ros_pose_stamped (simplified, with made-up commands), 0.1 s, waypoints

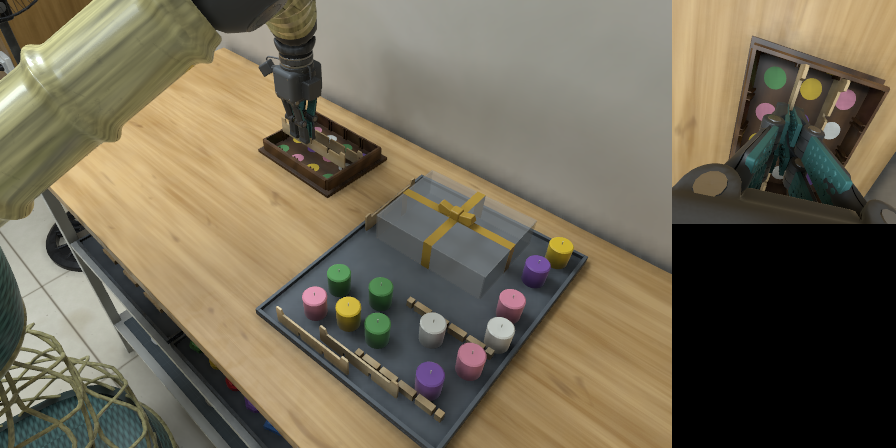R 769 20 61, -1 0 -100, 99 14 -1, 2. Base. Camera 307 -778 675, 40 60 -69, 81 -58 -3
pose: {position: {x: 0.7695, y: 0.0198, z: 0.0610}, orientation: {x: -0.654, y: -0.756, z: 0.004, w: 0.001}}
gripper: {position: 0.0023}
base: {forward: 0.0000, left: 0.0000, turn_left: 0.000}

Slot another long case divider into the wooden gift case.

pose: {position: {x: 0.7697, y: 0.0195, z: 0.0481}, orientation: {x: -0.654, y: -0.756, z: 0.003, w: 0.001}}
gripper: {position: 0.0000}
base: {forward: 0.0005, left: 0.0000, turn_left: 0.000}
